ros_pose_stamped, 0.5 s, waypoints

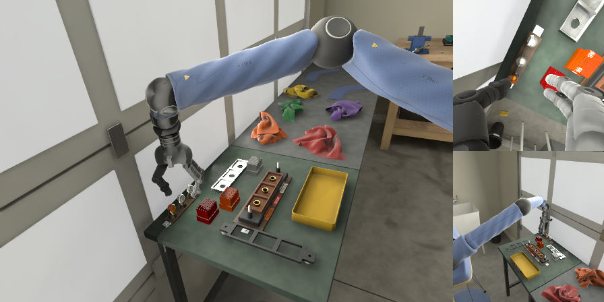R 941 41 906, 0 -2 -100, -85 -53 1, 65, tips 0 -45 176, 15 43 178, -15 43 178. Base. Camera 373 522 1465, 53 -68 -51, -82 -57 -9
pose: {position: {x: 0.9411, y: 0.0409, z: 0.9062}, orientation: {x: 0.875, y: -0.484, z: 0.004, w: 0.006}}
gripper: {position: 0.0654}
thumb: {thumb_x: 0.0000, thumb_y: -0.0449, thumb_z: 0.1762}
index: {index_x: 0.0152, index_y: 0.0430, index_z: 0.1780}
middle: {middle_x: -0.0152, middle_y: 0.0431, middle_z: 0.1779}
base: {forward: 0.0000, left: 0.0000, turn_left: 0.000}

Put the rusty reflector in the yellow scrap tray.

pose: {position: {x: 0.8039, y: -0.0987, z: 0.9212}, orientation: {x: 0.790, y: -0.613, z: 0.000, w: 0.009}}
gripper: {position: 0.0673}
thumb: {thumb_x: 0.0000, thumb_y: -0.0458, thumb_z: 0.1762}
index: {index_x: 0.0152, index_y: 0.0442, index_z: 0.1780}
middle: {middle_x: -0.0152, middle_y: 0.0442, middle_z: 0.1779}
base: {forward: 0.0000, left: 0.0001, turn_left: 0.001}
